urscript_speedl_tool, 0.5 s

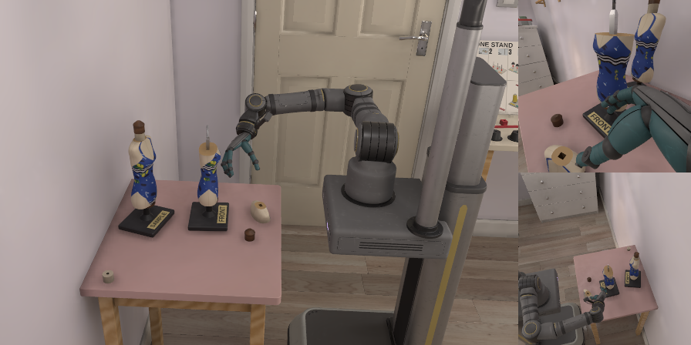R -21 764 1353, 33 71 -63, -89 0 -46, 72, tips 13 -3 105, 21 82 106, 6 81 105. Base. Camera 1627, 1 50 87, 100 -3 0

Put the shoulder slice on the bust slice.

speedl(in_tool([-0.002, -0.024, 0.077, 0.01, 0.00, -0.01]), a=5)
rq_move(27)
set_thumb([0.000, 0.000, 0.000])
set_index([0.000, 0.000, 0.000])
set_middle([0.000, 0.000, 0.000])
set_base([0.000, 0.000, 0.000])
